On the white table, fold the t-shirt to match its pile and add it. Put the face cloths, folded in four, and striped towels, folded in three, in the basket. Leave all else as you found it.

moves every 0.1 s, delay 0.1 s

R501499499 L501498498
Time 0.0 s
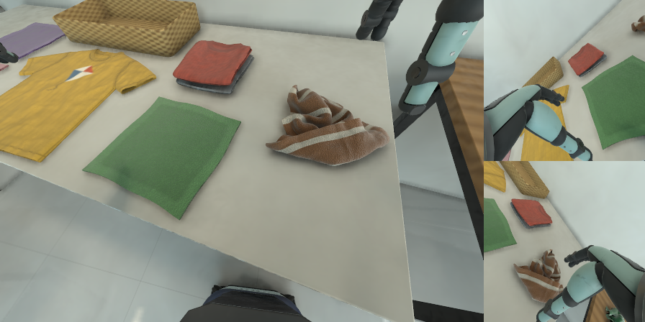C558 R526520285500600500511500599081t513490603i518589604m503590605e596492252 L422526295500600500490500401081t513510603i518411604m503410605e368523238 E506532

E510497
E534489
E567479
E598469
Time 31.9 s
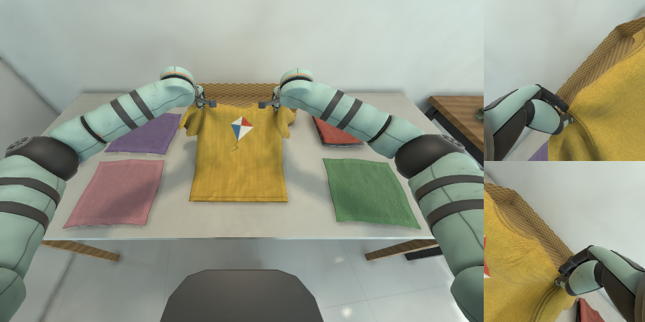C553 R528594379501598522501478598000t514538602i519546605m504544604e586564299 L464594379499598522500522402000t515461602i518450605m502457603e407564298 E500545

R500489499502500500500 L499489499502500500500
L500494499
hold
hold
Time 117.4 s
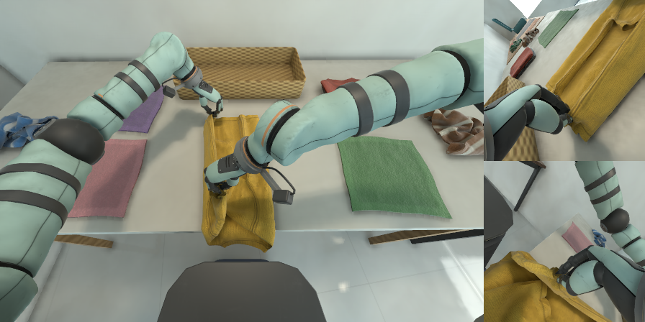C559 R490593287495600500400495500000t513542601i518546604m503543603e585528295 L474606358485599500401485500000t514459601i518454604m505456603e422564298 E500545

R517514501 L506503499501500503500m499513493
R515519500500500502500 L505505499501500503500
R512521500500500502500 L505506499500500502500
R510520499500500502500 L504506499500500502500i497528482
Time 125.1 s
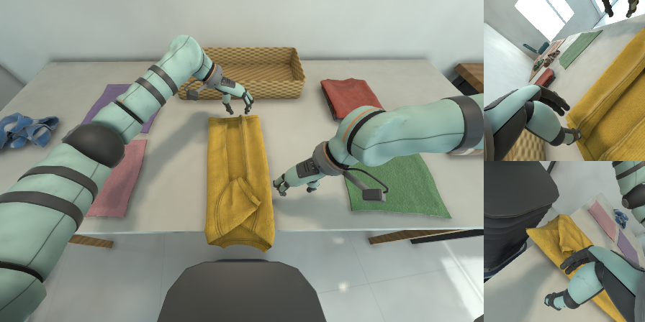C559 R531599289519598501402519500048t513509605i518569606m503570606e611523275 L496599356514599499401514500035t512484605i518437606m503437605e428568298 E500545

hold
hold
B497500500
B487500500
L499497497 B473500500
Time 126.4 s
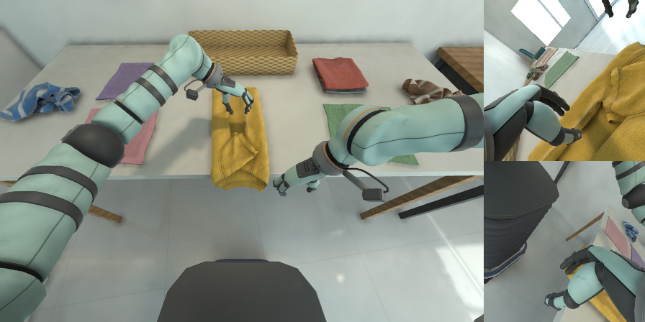C559 R531599289519598501402519500048t513509605i518569606m503570606e611523276 L496599356514599500401514500035t512484605i518437606m503437605e428569299 E500545

B476500500
B490500500
hold
hold
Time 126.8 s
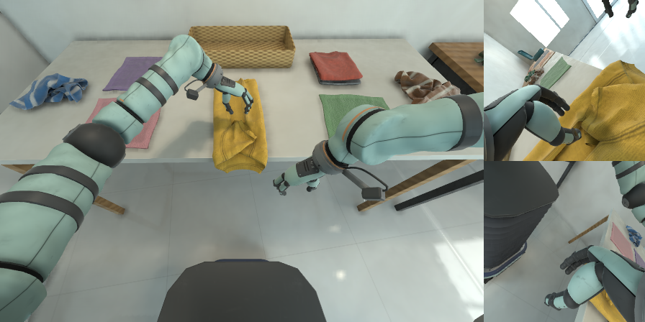C559 R531599290519598501402519500048t513509605i518569606m503570606e611524277 L496599357514599499401514500035t512484605i518437606m503437605e429569300 E500545

hold
hold
hold
hold
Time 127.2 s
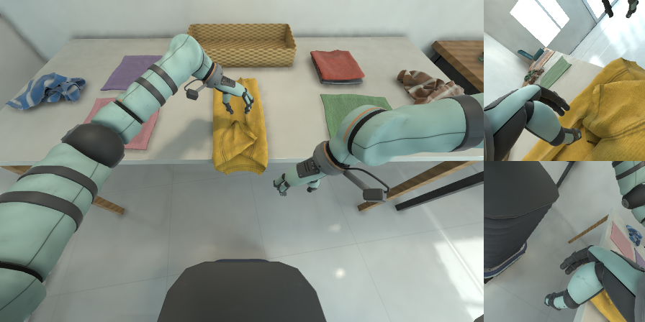C559 R531599288519598501402519500048t513509605i518569606m503570606e611523275 L496599356514599499401514500035t512484605i518437606m503437605e428568298 E500545

hold
hold
hold
R500500499500501501500 L496497496501498499500t500501500
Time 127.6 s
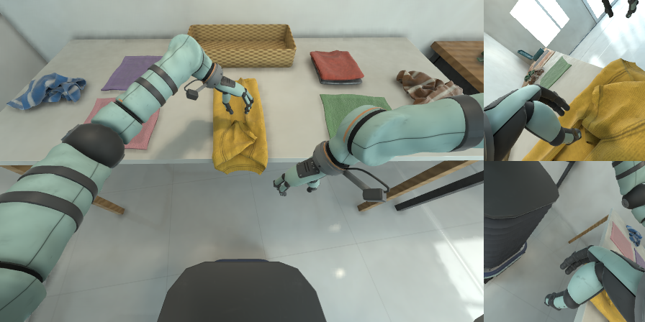C559 R531599288519598501402519500048t513509605i518569606m503570606e611523275 L496599356514599499401514500035t512484605i518437606m503437605e428568298 E500545

R500501500501503502500 L492495493501495498500t500502500i500499500m500499500
R500502502501504503500 L488494489501493497500
R500503503501505504500 L484494487501491497500t500502500i500498500m500498500
R500505504501506505500 L481493485501489496500
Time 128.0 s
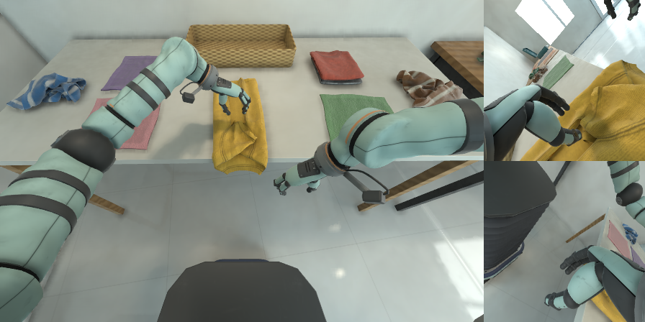C559 R531601290515599501401515504048t513509605i518569606m503570606e613525273 L493598353517599502402517492037t512486605i518436606m503436605e418572294 E500545

R500506505501507506500 L480493483502487495500t500502500i500498500m500498500
R500506505501508506500 L481494482502486494500
R501505504501508506500 L481495482501487494500t500502500i500498500m500498500
R501505504501508506500 L483495483501487495500
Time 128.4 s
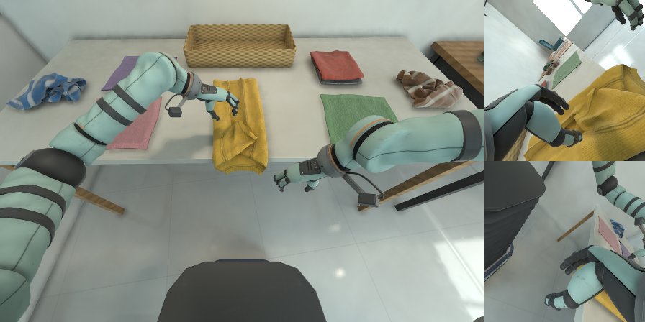C559 R531603292508600501401508514048t513509605i518569606m503570606e615528272 L485596347522597508406524475040t512487605i518434606m503434605e406576288 E500545

R500505505501507506500 L485496483502486495500t501502500i500498500m500498500
R500505505501507506500 L487497483502487495500i500498500
R501504505502508505500 L490498483502487495500t500502500i500498500m500498500
R501503504501508505500 L493498484502487495500t500502500i500498500
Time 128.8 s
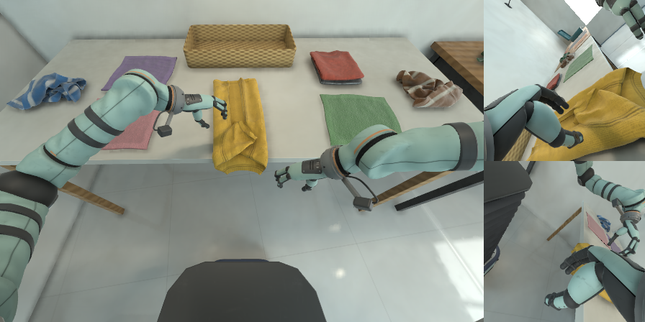C559 R531606295498600502404497527048t513509605i518569606m503570606e618532269 L478594339528595517417533455045t513489605i518432606m503432605e392580275 E500545

R501503504501508506500 L495498484502487495500
R500503504503508507500 L497499483503488495500
R500503504505509508500 L499501483504490495500
R499503503506510509500 L500501483505491495500
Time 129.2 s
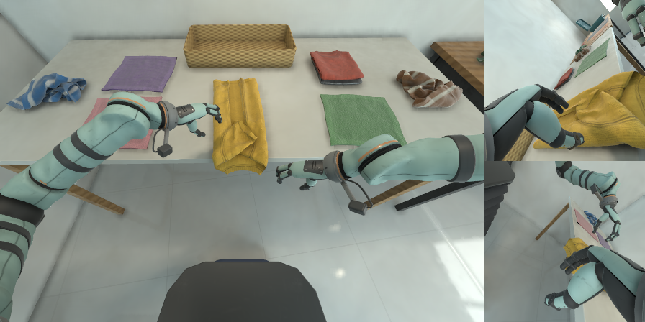C559 R531608297490599505408489537048t513509605i518569606m503570606e621536266 L476594334530592525428540443047t513491605i518431606m503431605e389584269 E500545

R498503503506510509500 L500503482506492495500
R496503503507510508500 L500504482506492495500
R495502503507511508500 L500505483505492495500
R495502503507511509500 L500507483505492495500
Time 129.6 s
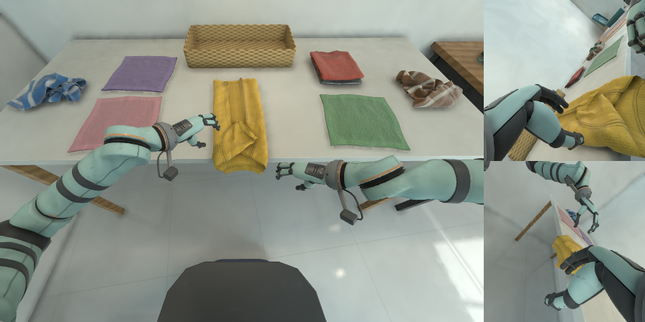C559 R530610299478596517418472550048t513509605i518569606m503570606e625550260 L476596326534586538441551437048t513491605i518430606m503431605e390598256 E500545

R494502503507510509500 L500507483506492496500
R493502503507510509500 L500507484506491496500
R493502504507511509500 L500508485506491495500
R493502504507511509500 L500509487506492495500
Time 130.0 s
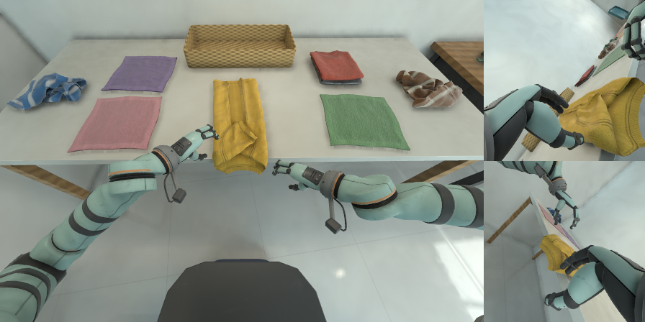C559 R527611302470591529430458558048t513509605i518569606m503570606e626562255 L476599320534581548452559435048t513491605i518430606m503431605e395607245 E500545

R493501504507510508500 L500508488506492496500
R493501504507510508500e491535487 L500508490506493496500
R493502505508510507500e488536486 L500509492505494497500
R493501506509510506500 L500509493505495497500
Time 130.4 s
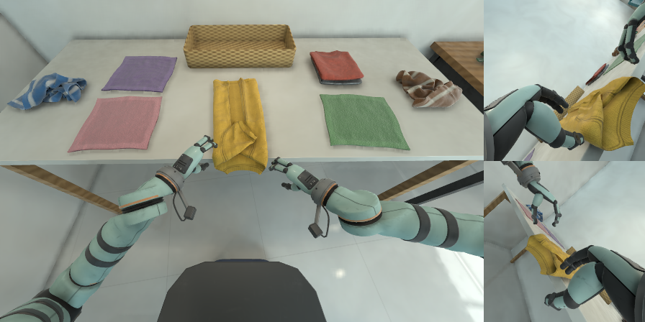C559 R524612305464582545448442563048t513509605i518569606m503570606e621582247 L476603315533573560465569436048t513491605i518430606m503431605e406617225 E500545

R493501506509511506500 L501509493505496497500
R492501506509511505500 L502510493505497498500
R492501506509510505500 L501511494505497498500
R492501506508509505500 L501510496504497498500
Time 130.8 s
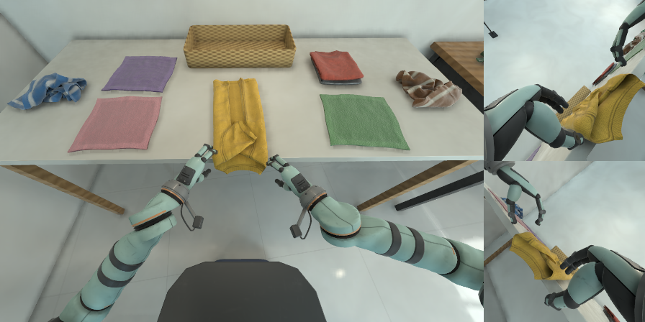C559 R521613309466571561464430562048t513509605i518569606m503570606e612599240 L477608313532567568471575440048t513491605i518430606m503431605e412619214 E500545

R493500505507508504500 L501509496503497498500
R494500504506506503500 L501507497503498499500
R496499503504504502500 L501504498
R498499501502502501500 L500501499501499500500
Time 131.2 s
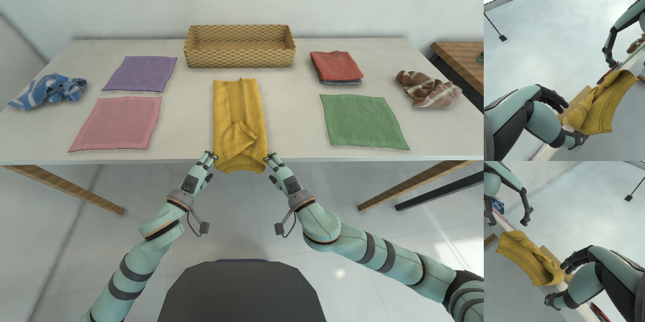C559 R518613311469564570474423558048t513509605i518569606m503570606e606606236 L477612312530563572475578442048t513491605i518430606m503431605e417620209 E500545

R499499500
hold
hold
R500500498501500501500t500499500i500501500m500501500 L500500499501500499500t500501500i500499500m500499500
